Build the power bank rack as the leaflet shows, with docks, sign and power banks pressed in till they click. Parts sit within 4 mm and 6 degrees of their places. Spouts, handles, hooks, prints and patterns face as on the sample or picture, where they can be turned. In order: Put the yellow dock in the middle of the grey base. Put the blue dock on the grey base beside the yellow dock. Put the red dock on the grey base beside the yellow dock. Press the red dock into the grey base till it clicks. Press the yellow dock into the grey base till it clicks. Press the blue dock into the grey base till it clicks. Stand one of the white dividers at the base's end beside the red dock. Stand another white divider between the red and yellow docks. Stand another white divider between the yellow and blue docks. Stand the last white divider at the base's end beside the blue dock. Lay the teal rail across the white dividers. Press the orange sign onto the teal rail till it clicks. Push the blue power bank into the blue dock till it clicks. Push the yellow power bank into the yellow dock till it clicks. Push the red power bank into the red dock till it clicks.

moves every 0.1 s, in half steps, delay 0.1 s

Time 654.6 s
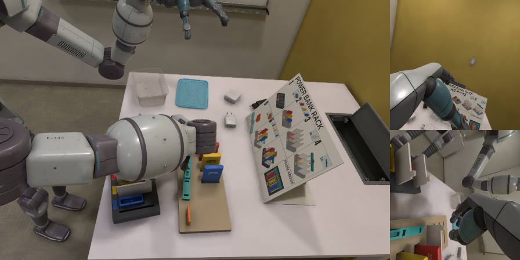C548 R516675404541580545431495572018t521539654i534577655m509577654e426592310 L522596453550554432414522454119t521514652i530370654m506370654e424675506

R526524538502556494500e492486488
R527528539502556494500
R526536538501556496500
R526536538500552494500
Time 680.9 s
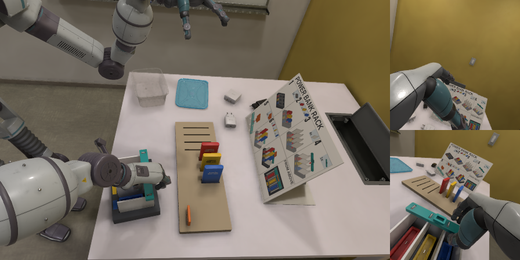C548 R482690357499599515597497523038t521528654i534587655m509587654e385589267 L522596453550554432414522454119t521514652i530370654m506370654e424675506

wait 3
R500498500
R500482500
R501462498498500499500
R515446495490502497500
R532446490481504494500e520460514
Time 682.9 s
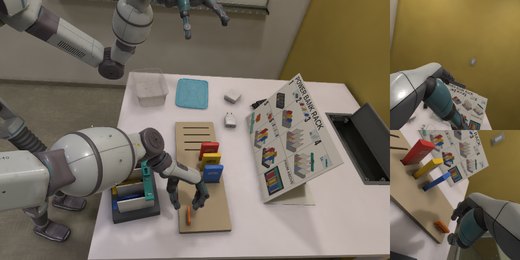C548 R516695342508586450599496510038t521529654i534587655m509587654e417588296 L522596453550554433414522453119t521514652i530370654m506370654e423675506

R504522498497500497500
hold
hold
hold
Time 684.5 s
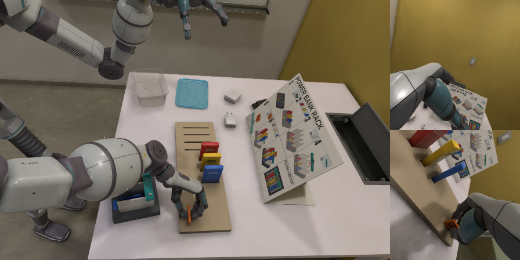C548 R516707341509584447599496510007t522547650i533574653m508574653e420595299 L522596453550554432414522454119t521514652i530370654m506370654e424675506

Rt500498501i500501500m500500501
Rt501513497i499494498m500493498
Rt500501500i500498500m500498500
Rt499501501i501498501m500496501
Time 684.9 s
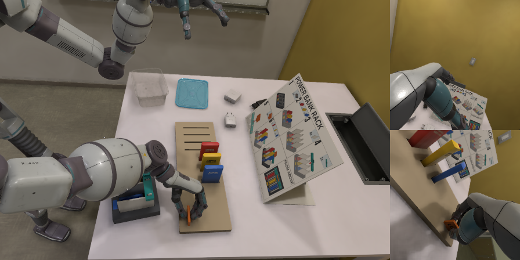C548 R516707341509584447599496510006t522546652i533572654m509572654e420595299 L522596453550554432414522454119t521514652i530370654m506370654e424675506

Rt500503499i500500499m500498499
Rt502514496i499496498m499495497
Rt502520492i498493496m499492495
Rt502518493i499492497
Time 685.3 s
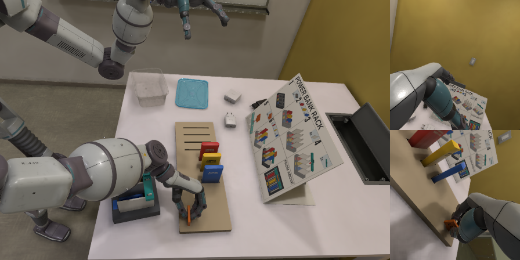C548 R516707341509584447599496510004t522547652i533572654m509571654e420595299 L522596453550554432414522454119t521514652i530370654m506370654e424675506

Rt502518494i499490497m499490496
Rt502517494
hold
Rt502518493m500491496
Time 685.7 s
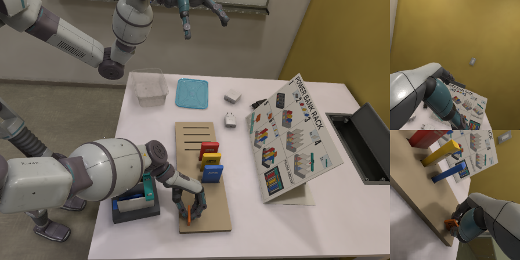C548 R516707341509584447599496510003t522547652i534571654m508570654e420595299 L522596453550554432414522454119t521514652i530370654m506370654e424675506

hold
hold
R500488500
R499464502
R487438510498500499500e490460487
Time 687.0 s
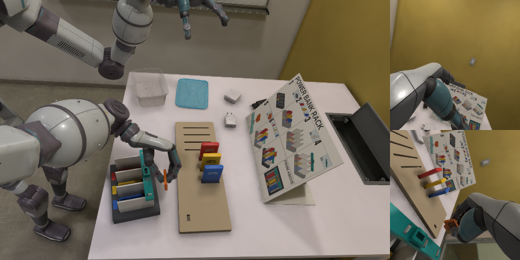C548 R490674361526576440596484521003t522547652i534571654m509570654e416576295 L522596453550554432414522454119t521514652i530370654m506370654e424675506

R416490562488492490500e527502536
R432516549491494492500e530520539
R460526532494496495500
R481532513
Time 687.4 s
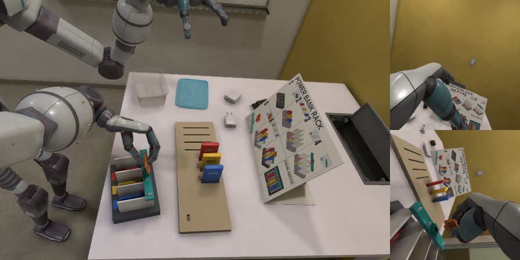C548 R477675371534570437594479527003t522547652i534571654m509570654e421579302 L522596453550554432414522454119t521514652i530370654m506370654e423675506

R495516503
hold
hold
hold
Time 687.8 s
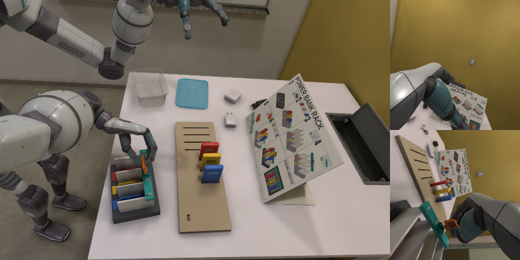C548 R476677372534570437594479527003t522547652i534571654m509570654e421581302 L522596453550554432414522454119t521514652i530370654m506370654e424675506

R499506502499496502500
R497510500498492499500
R498510499
R498508499500498500500
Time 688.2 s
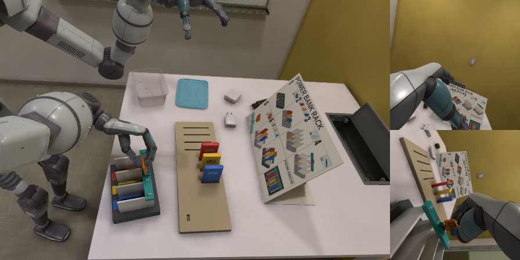C548 R476678372536569438593479530003t522547652i534571654m509570654e421581302 L522596453550554432414522454119t521514652i530370654m506370654e423675506

R497506500t501518494
R496504499
R494502498
R496502499
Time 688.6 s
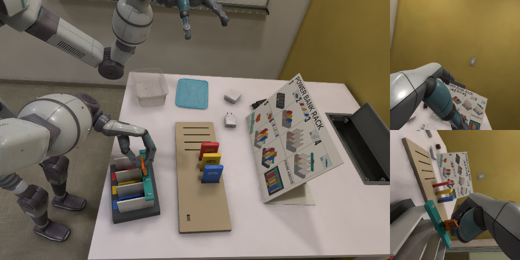C548 R475679372536570438593479530003t522547652i534571654m509570654e421582302 L522596453550554432414522454119t521514652i530370654m506370654e424675506

R499502502499500504500
R502500504498500509500e505488507
R506500505497500513500
R508500506497500516500
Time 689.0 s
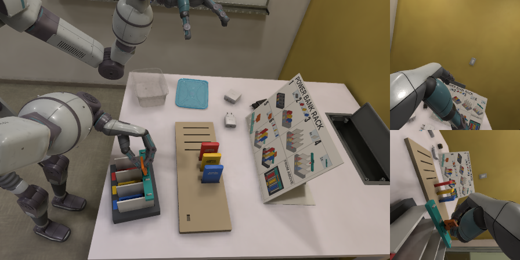C548 R475679372532570437594485531003t522547652i534571654m509570654e422580303 L522596453550554433414522454119t521514652i530370654m506370654e424675506

R506498505
R503498503499500504500
R500500500
hold
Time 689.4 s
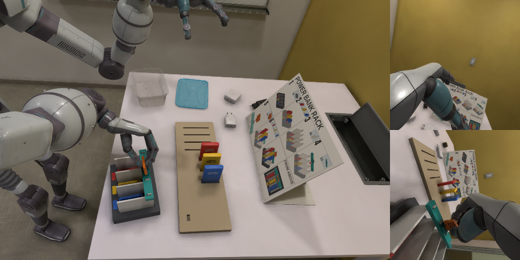C548 R476679372529571436595490531003t522547652i534571654m509570654e422579304 L522596453550554432414522454119t521514652i530370654m506370654e424675506

R500500500502500501500
R505498497511500512500e484486481
R512494492520500523500
R512492489526500519500
R505500488526500512500
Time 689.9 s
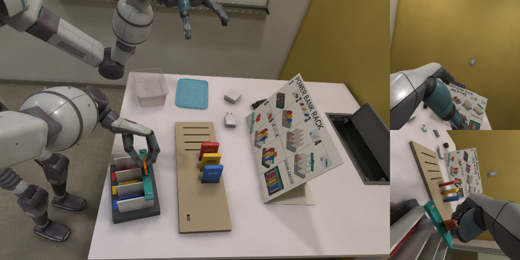C548 R477679372521579443595496530003t522547652i534571654m509570654e417576297 L522596453550554432414522454119t521514652i530370654m506370654e424675506

R502506488516500506500t500518493
R502508494
hold
R502502501501500498500
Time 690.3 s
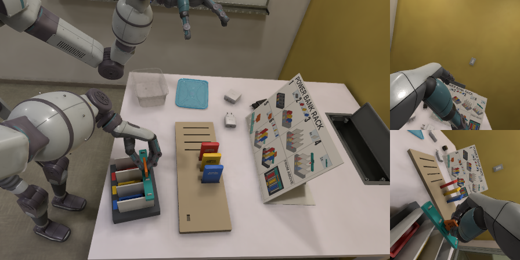C548 R478680370518585450595497530003t521547652i534571654m509570654e414578293 L522596453550554433414522454119t521514652i530370654m506370654e424675506

hold
hold
hold
hold
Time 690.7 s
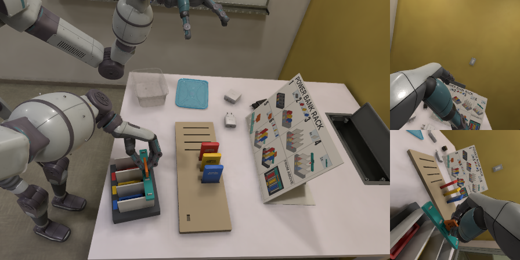C548 R478680370518585451595496530003t521547652i534571654m509570654e413578292 L522596453550554432414522454119t521514652i530370654m506370654e424675506

R501520498
R501536496e506518505
R498532496t503519493i498492497
R500530494
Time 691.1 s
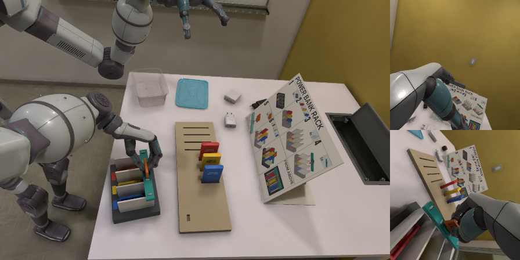C548 R478681371520585451595495530003t520547652i533570653m509570653e414579293 L521595453550554432414522454119t521514652i530370654m506370654e423675506

hold
hold
R501532493
R501536493
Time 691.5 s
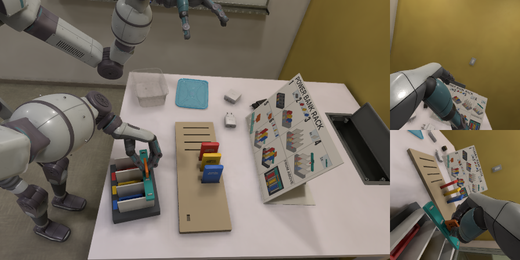C548 R478682371520585451595495530003t519547652i533570653m509570653e414579293 L521596453550554432414522454119t521514652i530370654m506370654e423675506

hold
hold
hold
R500518494t502510497i500496499m500496499
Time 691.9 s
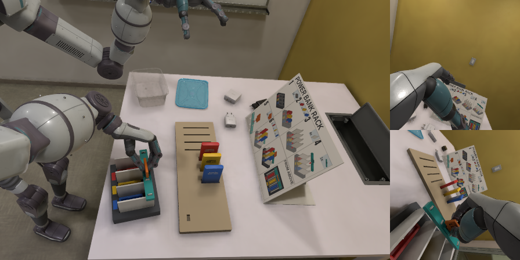C548 R478682371520585451595495529003t519547652i533570653m509570653e414579293 L521596453550554432414522454119t521514652i530370654m506370654e423675506

R498506496t500501500i500500501m500499500
R500504497t500499500i499500500m500500499
Ri500500499m500500499
Rt500499500i500501500m500501500
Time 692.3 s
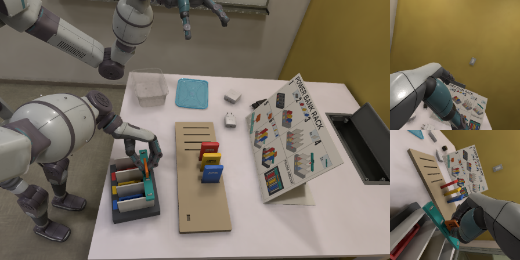C548 R478681371519585451595496529006t519545652i532572654m509572653e414579292 L522596453550554432414522454119t521514652i530370654m506370654e424675506

R498500499i500501500m500501500
R500480500t500495500i500505500m500505500e497482500
R507458501501504498500t501490500i501509500m500509501e496470502
R524442502508518499500e499472504
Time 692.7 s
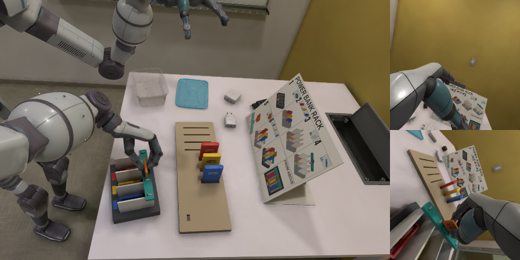C548 R478677371519585451596496528016t520541652i533577654m509577653e413576292 L522596453550554432414522454119t521514652i530370654m506370654e424675506

R543440505520534501500t501494501i501504501m500504501e503482508
R554452507526544504500t501498501e511496515
R560462504527546502500e513504516
R558480502527546499500e517516517
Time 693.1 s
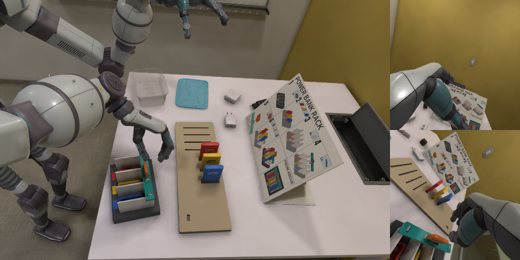C548 R488666372505593463600495499026t521535653i534581655m509581654e414574295 L522595453550554433414522453119t521514652i530370654m506370654e424675506

R558490502528548498500e517524517
R557498504528548495500e518528518
R556500503528546492500e517530517
R553512503526546491500e518538518
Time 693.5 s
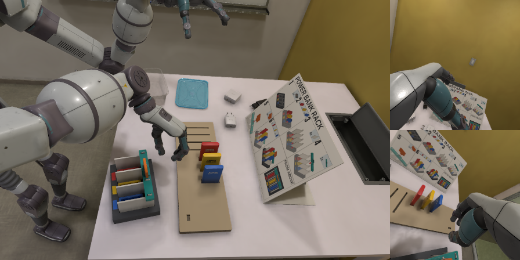C548 R500665373497598483593496463026t521535653i534581655m509581654e418579298 L522596453550554433414522454119t521514652i530370654m506370654e424675506

R556510503524546487500e517536520
R556510503523548485500e517534523
R550516503523548483500e519540524
R551518504521546481500e518540526
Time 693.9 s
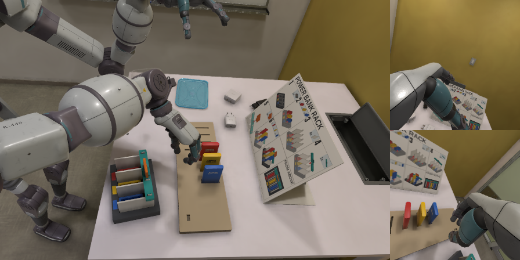C548 R512668374504600500574497433026t521535653i534581655m509581654e422587303 L522596453550554433414522453119t521514652i530370654m506370654e424675506

R551518504518546479500e519540530
R550520506517546477500e521540537
R550528506515548476500e522544539
R553528509515548473500e524544546
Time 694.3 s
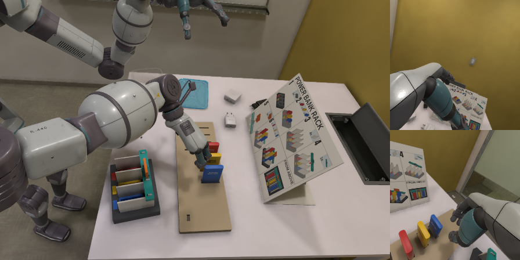C548 R523672376522597509546498411026t521535653i534581655m509581654e426596310 L522596453550554433414522453119t521514652i530370654m506370654e424675506

R550534509512546474500e524548552
R546536508509544474500e523548556
R542534509505540475500e522544558
R530536508504528483500e516536546
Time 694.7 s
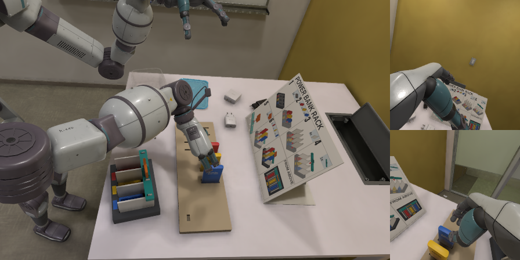C548 R535678377542590506515499401026t521535653i534581655m509581654e431605321 L522596453550554433414522453119t521514652i530370654m506370654e424675506

R516536503501516490500
R506520500500506494500
hold
R500502500500500500500
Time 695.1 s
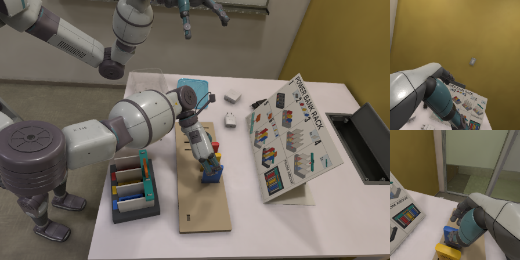C548 R537683377547588503508499400026t521535653i534581655m509581654e432609325 L522596453550554432414522454119t521514652i530370654m506370654e424675506

R500502500
hold
R500504500
R502518501500502500500
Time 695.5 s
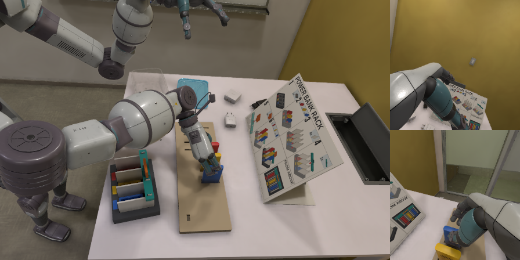C548 R537683377547588503508499400026t521535653i534581655m509581654e432609325 L522596453550554432414522454119t521514652i530370654m506370654e424675506

R503536500
R503544500
R503536500e499516510
R500522503e502506507
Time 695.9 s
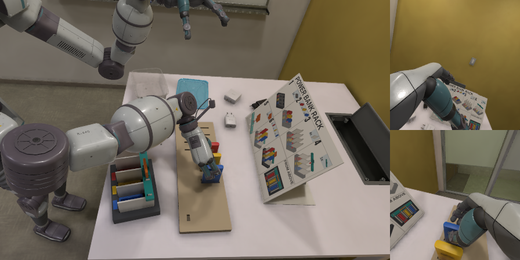C548 R538691377546589503507499400026t521535653i534581655m509581654e432614328 L522596453550554433414522454119t521514652i530370654m506370654e424675506

R499508502
hold
hold
hold
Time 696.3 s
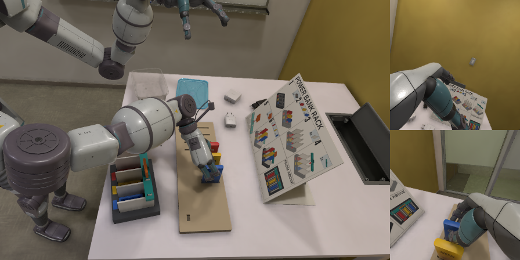C548 R537692377547588503507499400026t521535653i534581655m509581654e433614328 L522596453550554432414522454119t521514652i530370654m506370654e424675506

hold
hold
R500502500
hold
hold
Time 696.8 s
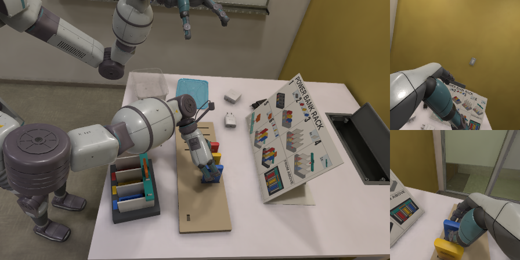C548 R537692377547588503507499400026t521535653i534581655m509581654e432614328 L522596453550554432414522454119t521514652i530370654m506370654e424675506

hold
Rt500502500i500498500m500499500
Rt500505500i500495500m500496500
Ri500495500m500492500
Rt500505500i500495500m500496500
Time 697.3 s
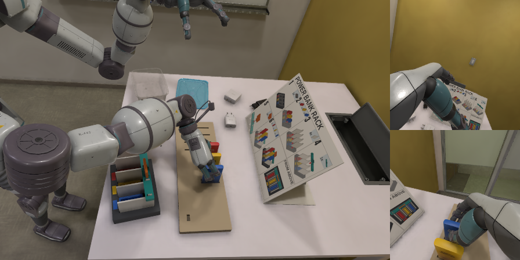C548 R537692377547588503507499400020t521538653i534578655m509578654e432614328 L522596453550554432414522454119t521514652i530370654m506370654e424675506

Rt500504500i500495500m500496500
Rt501504499i500498499m500499499
Rt502513496i499495498m500494498
Rt503522492i498491496m499490495
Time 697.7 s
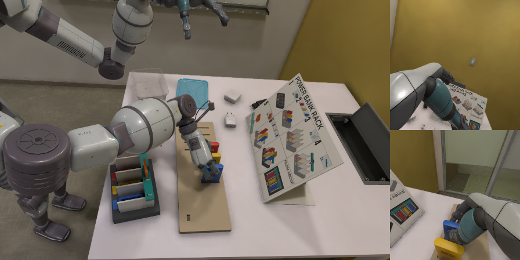C548 R537692377547588503507499400014t521540653i534575655m509575654e432614328 L522596453550554432414522454119t521514652i530370654m506370654e424675506

Rt502523492i498489496m499489495
Rt502523492i498488496m499488495
hold
Ri498488496
R500496500
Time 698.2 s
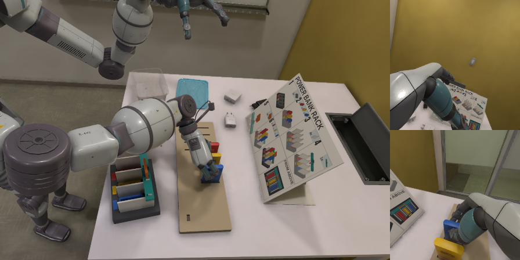C548 R537692377547588503507499400012t521542653i533574654m509574654e432614328 L522596453550554432414522454119t521514652i530370654m506370654e424675506

R500474500
R500452500
R500446500
R498454499e501472493
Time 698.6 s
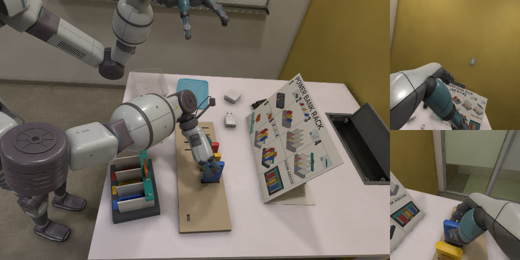C548 R537684377547588503507499400012t521542653i533574654m509574654e433611326 L522596453550554432414522454119t521514652i530370654m506370654e424675506

R498472499
Rt502522492i498489496
R500504500
hold
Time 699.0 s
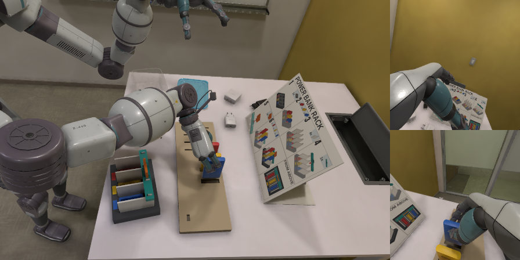C548 R537681377547588503507499400012t521542653i533574654m509574654e433608326 L522596453550554432414522454119t521514652i530370654m506370654e423675506

hold
hold
hold
R500498500
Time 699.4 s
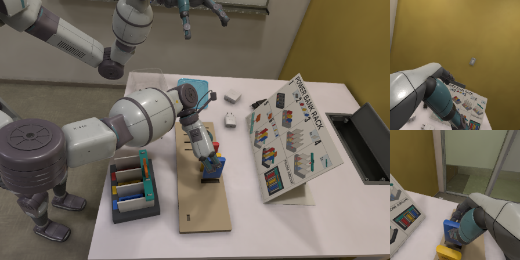C548 R537681377547588503507499400012t521542653i533574654m509574654e433608326 L522596453550554432414522454119t521514652i530370654m506370654e423675506

R500498500
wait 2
R484482494
R466464487501498498500
R449442477503496497500e475466437
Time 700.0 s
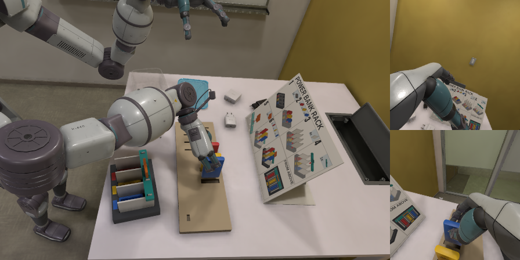C548 R534677376547588503507500400012t521542653i533574654m509574654e431607322 L522596453550554432414522454119t521514652i530370654m506370654e424675506

R434430473503496497500e469458426
R427420469504494498500e462456421
R421424467504494498500e457460418
R416426465504494498500e451462419
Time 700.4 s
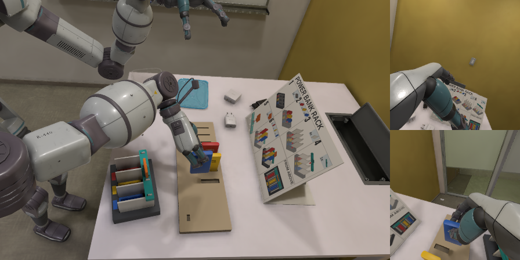C548 R519661370550587507511502401012t521542653i533574654m509574654e423598305 L522596453550554432414522454119t521514652i530370654m506370654e423675506

R414432466504494498500e447466423
R411434463504494498500e443468425
R409438462504494498500e439470427
R403454459504494498500e432480426
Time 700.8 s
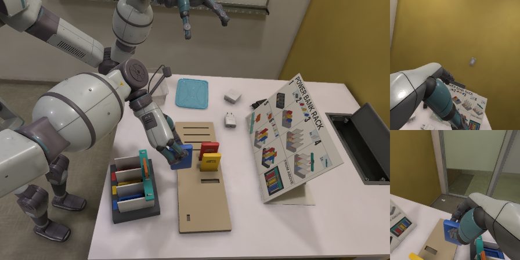C548 R501647363551585512516504401012t521542653i533574654m509574654e411591288 L522596453550554432414522454119t521514652i530370654m506370654e424675506

R399470458503494497500e425488428
R399502458503492497500e421504430
R403532459504492498500e420518434
R411562463506494500500e423534442
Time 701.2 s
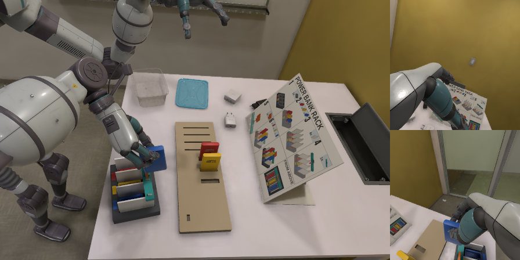C548 R479647355553583517521506402012t521542653i533574654m509574654e394592274 L522596453550554432414522454119t521514652i530370654m506370654e423675506

R421574467504494498500e428536455
R436584474e440540465
R449588480503496500500e454542477
R472584489e475540489
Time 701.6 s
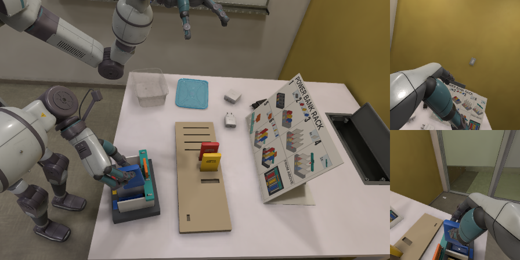C548 R465663349554582520525508403012t521542653i533574654m509574654e381600266 L522596453550554432414522454119t521514652i530370654m506370654e423675506

R490580497e494538500
R500562500e503530508
R500548500e503522505
R500526500
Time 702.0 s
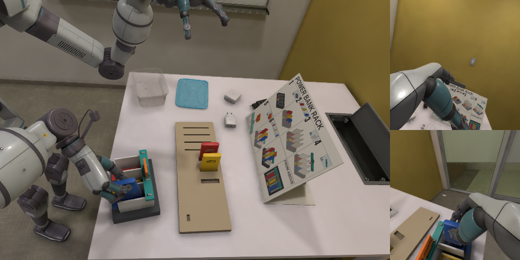C548 R464677349554582521525508404012t521542653i533574654m509574654e381606266 L522596453550554432414522454119t521514652i530370654m506370654e424675506

hold
hold
hold
R500504500498500499500
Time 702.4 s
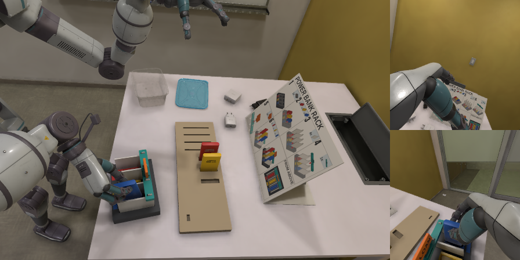C548 R464678349554582521525508404012t521542653i533574654m509574654e381607266 L522596453550554432414522454119t521514652i530370654m506370654e424675506

R500508500e494520500
R500508500e492528501
R500508497e490524499
R501506496e492514501
